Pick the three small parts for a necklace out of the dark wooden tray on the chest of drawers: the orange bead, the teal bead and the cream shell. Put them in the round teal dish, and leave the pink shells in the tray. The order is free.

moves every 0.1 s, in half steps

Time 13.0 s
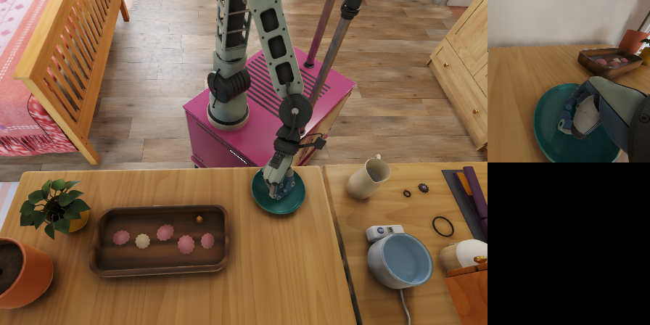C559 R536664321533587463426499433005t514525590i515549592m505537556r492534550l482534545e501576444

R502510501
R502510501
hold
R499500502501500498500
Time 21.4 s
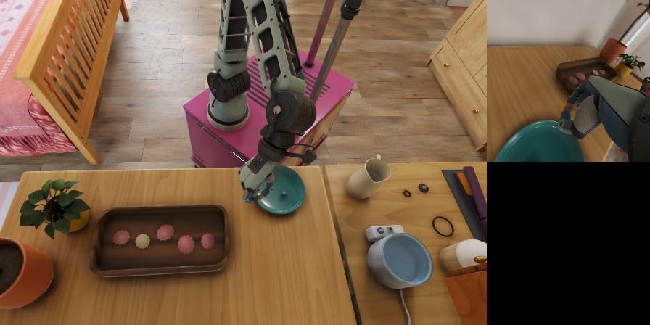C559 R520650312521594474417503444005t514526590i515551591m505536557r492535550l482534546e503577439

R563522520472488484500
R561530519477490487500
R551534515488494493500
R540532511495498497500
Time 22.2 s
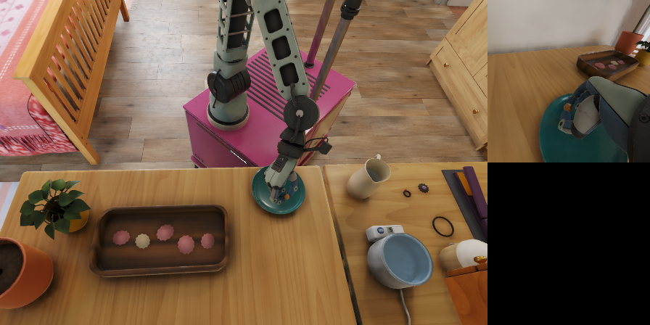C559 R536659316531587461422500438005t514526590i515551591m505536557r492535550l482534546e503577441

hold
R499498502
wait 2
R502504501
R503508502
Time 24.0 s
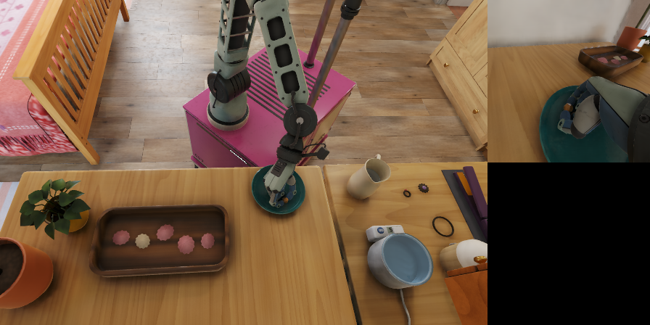C559 R537665316531587461422500438006t515526591i515551591m505536557r492535551l482534546e506577439

R500496500t500501500i500499500
Rt500499500i500501500
R499492502t500498500i500503500
R501478503t499496500i499504500
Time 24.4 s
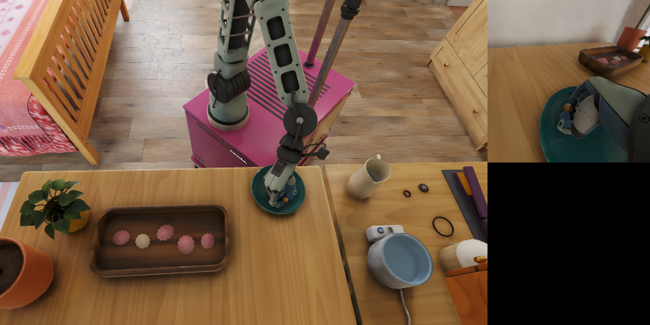C559 R537665316531587461422500438007t515524591i515552591m505536557r492535551l482534546e505577439

R497460501t499495500i499505500
R481446496501496503500i499505500m500500503r500500502l500500501
R460442489502492504500m500500504r500499502
R433452480504486505500m500500504r500499503l500500501
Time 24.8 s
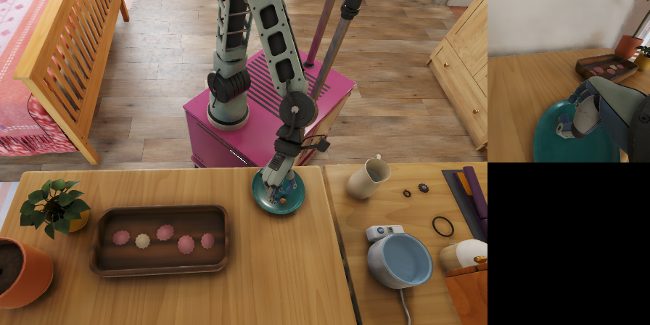C559 R532655315531587463424500436015t514520591i514558591m505536559r492534553l482534547e501577443

R410468472503480506500r500499503l501499503
R401482468504476509500m500500502
R401486468506474510500
R404490470505472512500l500500501
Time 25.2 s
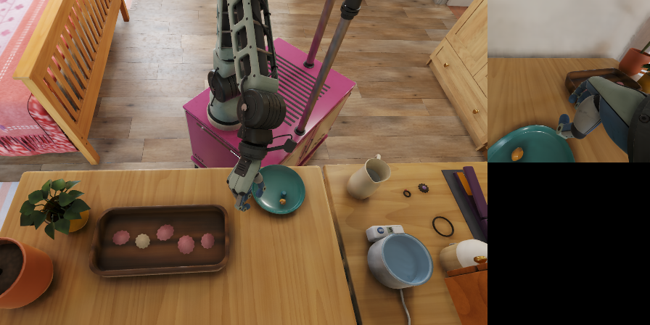C559 R512650308532590471436498424015t514520591i514559591m505536562r492533555l483533550e498576443

R406494471505472512500
R408496471506472513500
R410496472507472511500
R407498470507470511500
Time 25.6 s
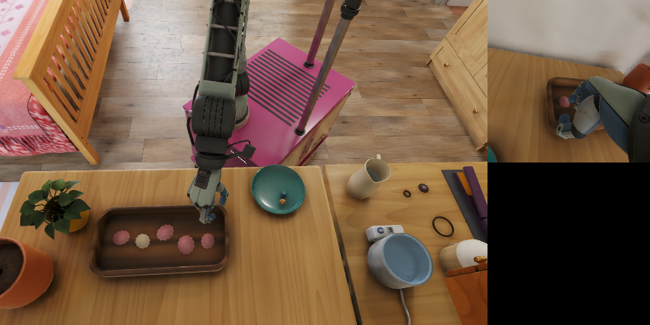C559 R491649302529594482453498412015t514520591i514559591m505536562r492533555l482533550e498577435

R402498469505470512500
R401500468505470512500
R401500468506474510500e485518429
R407502470505478507500
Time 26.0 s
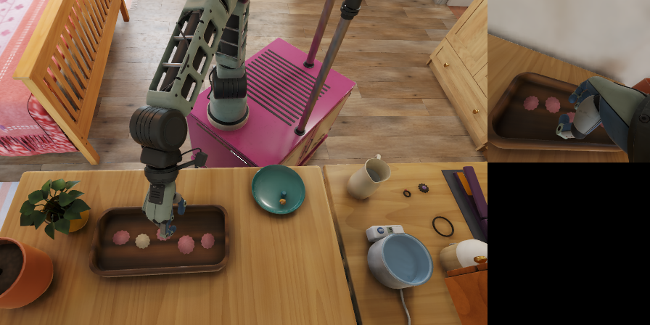C559 R469650295524597492472499404015t514520591i514559591m505536562r492533555l482533550e495580422

R413504471503482506500
R422506479501488505500
R435508481
R451506486
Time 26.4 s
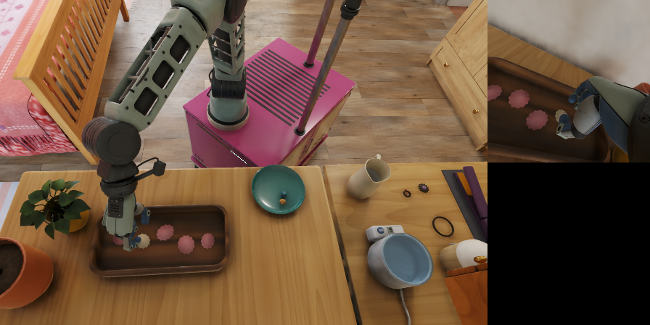C559 R452651290521598496482500402015t514520591i514559591m505536562r492533555l482533550e490585410

R462506490
R475502495
R488500498
hold
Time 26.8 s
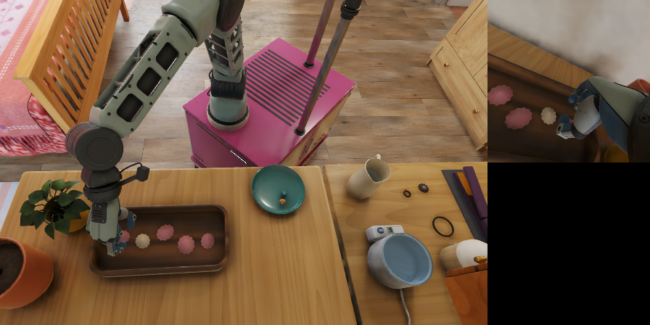C559 R446653288521598496482500402015t514520591i514559591m505536562r492533555l482533550e487586406

hold
hold
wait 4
R519512504502500501500t499496500i499505500
R533530503503502499500
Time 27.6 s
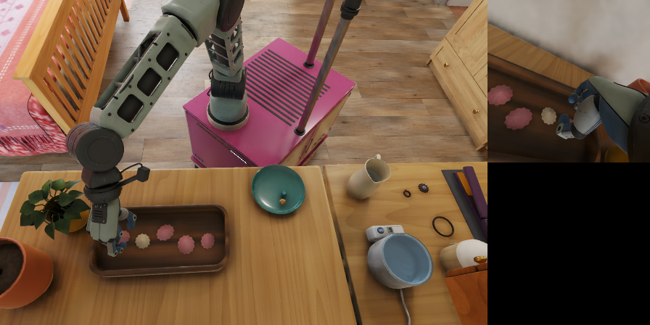C559 R447654288521598496482500402017t514519591i514560592m505536562r492533555l482533550e488586407

R531540502503502499500
R518542501i500501500
R511536501
R503524502
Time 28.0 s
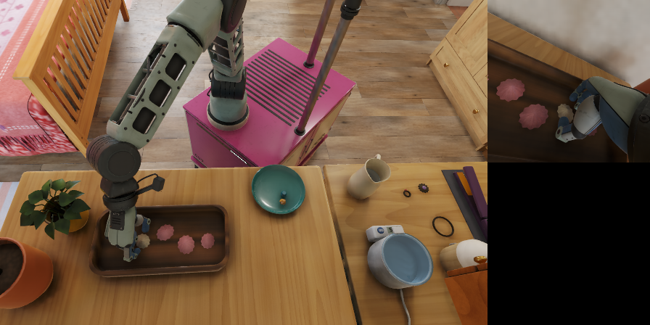C559 R452663288522598497481502402022t513516591i513564592m505536562r492533555l482533550e489587406

R501514503
hold
hold
R502502501t501505500i500495500
R502504501
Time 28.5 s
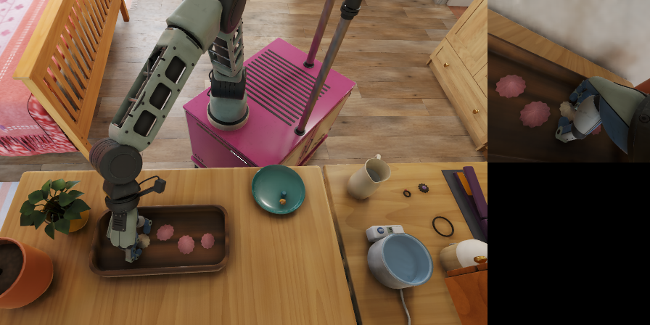C559 R452665288521598497481501402021t513516591i514563591m505536562r492533555l482533550e489587405

R501506503
R501508503i500495500
hold
R502508501t500502501i501496501
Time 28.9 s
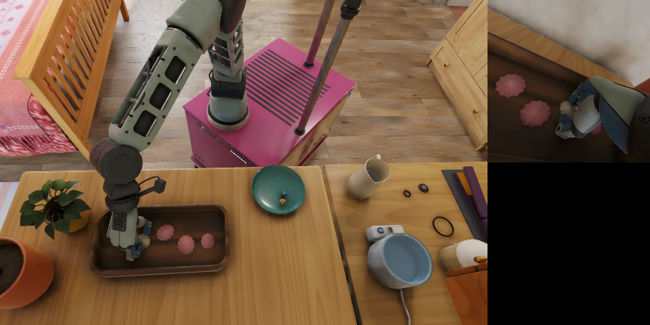C559 R452665288521598497481501402015t515519590i514557591m505536562r492533555l482533550e488587405

Rt499499500i500499500
Rt499501500i500498500m500500498r500501498l500500498
Rm500500497r500500498
Rt499502500r500500497l500500498
R502508501m500500497l500500498
hold
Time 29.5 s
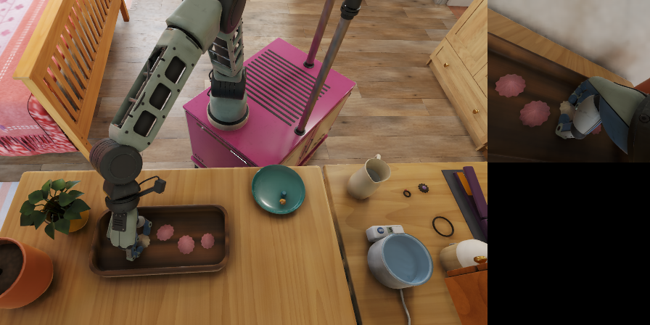C559 R452665288521598497481501402015t515520590i514557591m505536559r492534552l482533547e488587405

hold
R502494501i500497500r499501499l500501499
R503476502
R507452504
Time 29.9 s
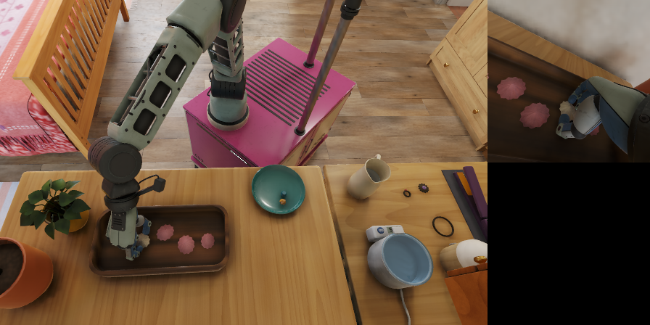C559 R452662288521598497481502402014t514520590i514557592m505536558r491534551l482534546e489587406

R516436509
R544440523
R573454537
R592468545
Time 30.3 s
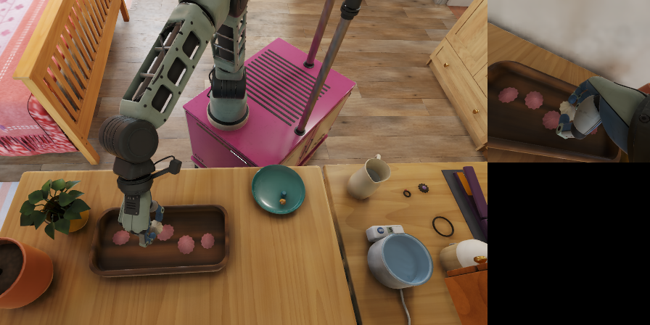C559 R463651294521598497481501402014t514520590i514557592m505536558r491534551l482534546e492583415

R599482548
R603492550499498497500
R598496549
R600498550
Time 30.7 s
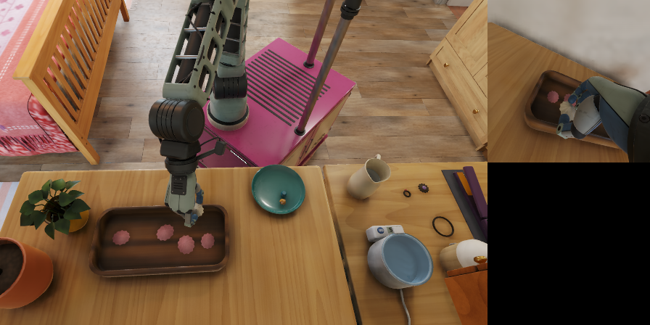C559 R485650304523597497481501402014t514520590i514557592m505536558r491534551l482534546e496578430

R598502549499500497500
R601504549
R601506549
R599510548
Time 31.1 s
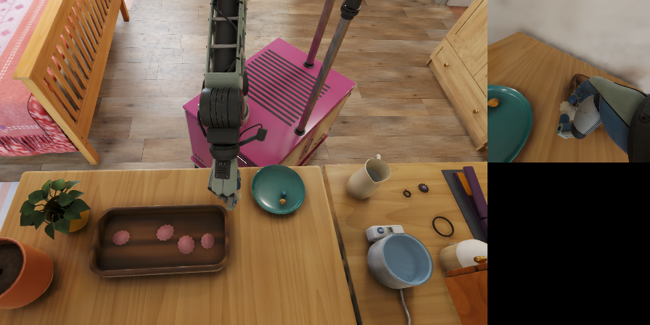C559 R506651314524597496481501402014t514520590i514557592m505536558r491534551l482534546e496577442

R593516546499498497500
R585522541
R571526536
R559526529
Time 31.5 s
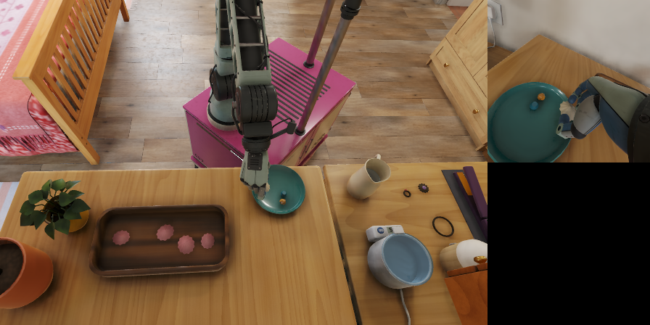C559 R524656323525597496482501402014t514520590i514557592m505536558r491534551l482534546e496576448

R547526522
R534522517
R524514514
R514506508
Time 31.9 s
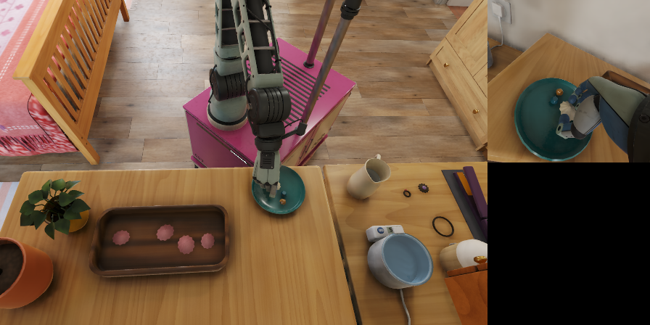C559 R530661326525597496482501402014t514520590i514557592m505536558r491534551l482534546e497576448

hold
hold
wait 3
R500500500
hold
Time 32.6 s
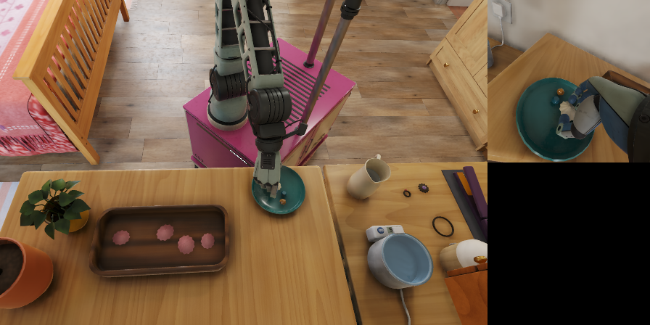C559 R530661326525597496482501402014t514520590i514557592m505536558r491534551l482534546e497576448

hold
hold
R502500501499500502500
R503502499497502501500
R503506499
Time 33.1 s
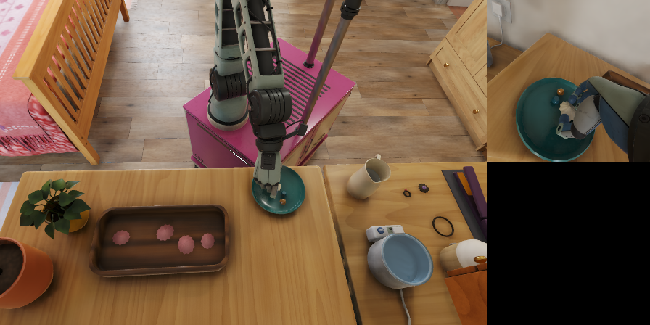C559 R530661325524597495481500402014t514520590i514557592m505536558r491534551l482534546e497576448

R502510501
R502510501
R502510501
R502510501
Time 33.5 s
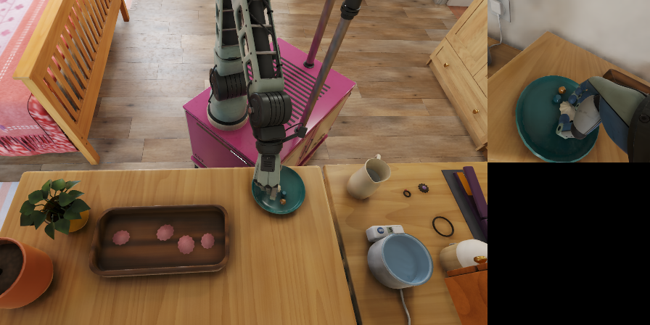C559 R531664325525597495481500402014t514520590i514557592m505536558r491534551l482534546e497576447

R502510501
R502506501t501501500
hold
hold
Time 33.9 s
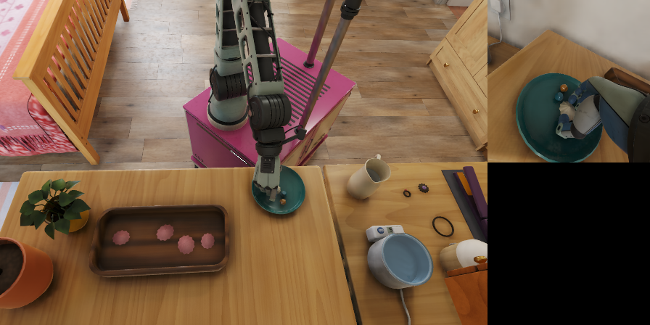C559 R531665325525597495481500402014t515520591i514557592m505536558r491534551l482534546e498576446

Rt500502499i501496498
Rt500501499i500498499
R499496502t499500500i500501500
Rt500498500i500502500
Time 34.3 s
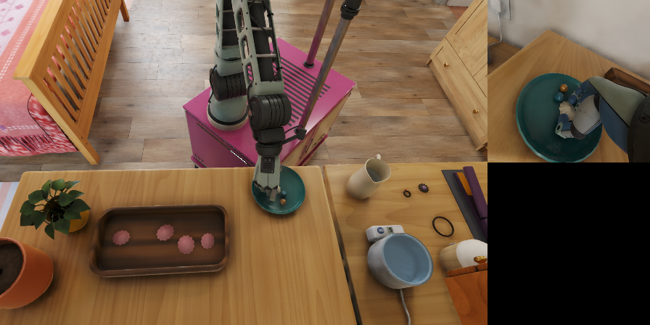C559 R531665325525597495481500402014t515520591i514557591m505536558r491534551l482534546e498576446

R502492501t499496500i499503500
R502472501t499494500i499507500m500500502r500500501l500500501
R501450503m500500503r500500502l500499502
R498430508499500497500m500500503l501499502
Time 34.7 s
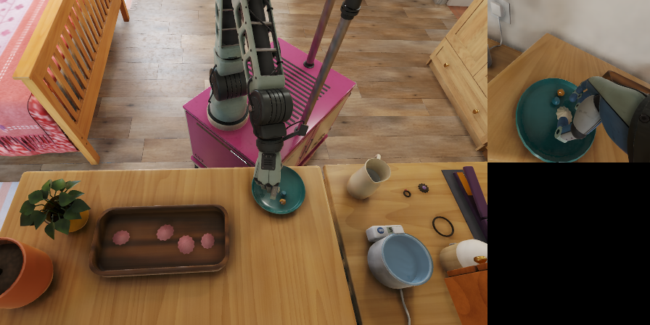C559 R531660325525597495481500402023t514514591i513563592m505536559r491534552l482534547e497576448

R497416514498500492500m500500502r500500502l501499502e474500541
R489416540497500482500m500500502r500500502
R483424566496500475500l500500501
R473442584494500471500l500500501
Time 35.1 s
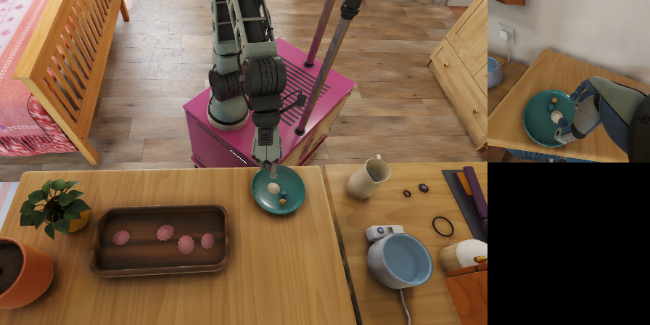C559 R529643333536593493481500402024t514514591i513564592m505536562r491534555l482533549e489576462

R473458588495498469500r500500501
R476470583497498473500
R480476571498500480500
R484482560496500486500
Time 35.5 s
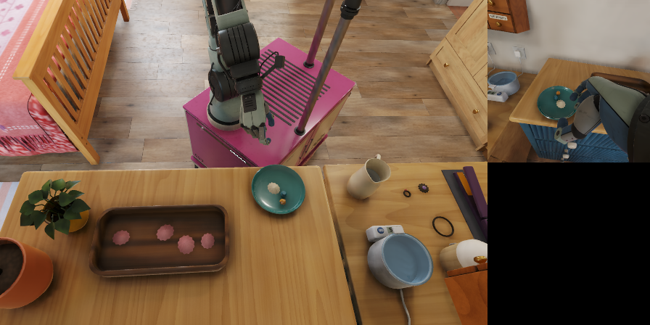C559 R524635350554584490481500402024t514514591i513564592m505536562r491534555l482533550e476581482

R488486546499500490500
R494492527
hold
hold
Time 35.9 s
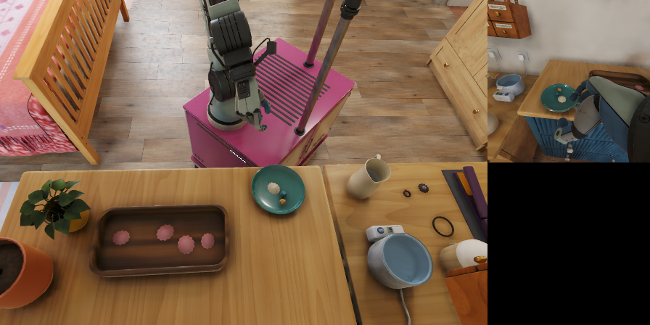C559 R522633357557581489481500402024t514514591i513564592m505536562r491534555l482533550e472584489

hold
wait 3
R504498500
hold
hold
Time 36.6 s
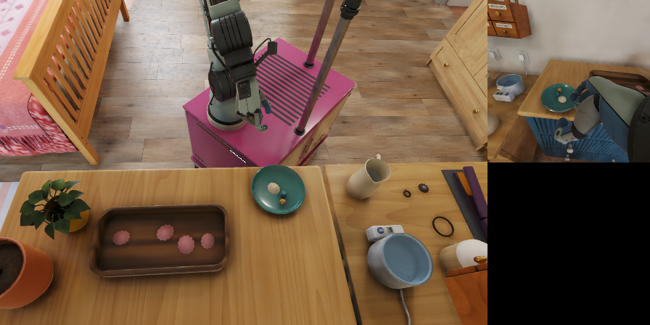C559 R522633357557581489481500402024t514514591i513564592m505536562r491534555l482533550e472584489

hold
hold
hold
hold
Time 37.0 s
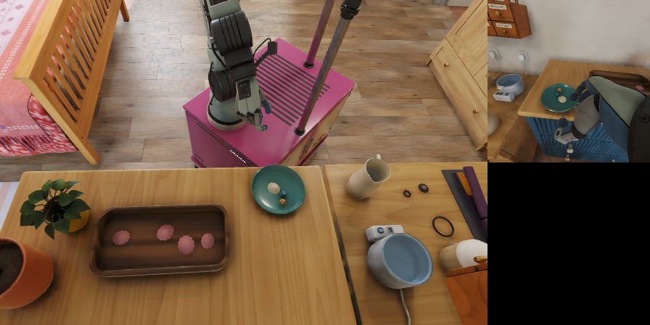C559 R522633357557581489481500402024t514514591i513564592m505536562r491534555l482533550e472584489

hold
hold
hold
hold
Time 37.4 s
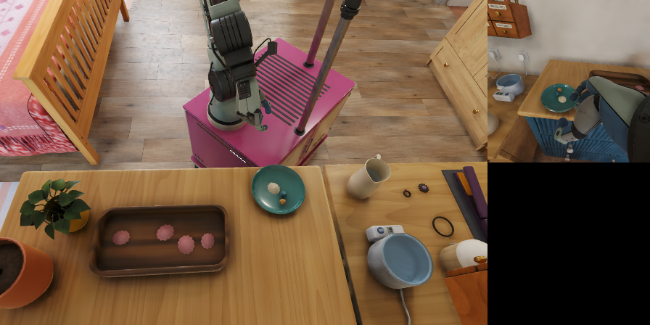C559 R522633357557581489481500402024t514514591i513564592m505536562r491534555l482533550e472584489

done
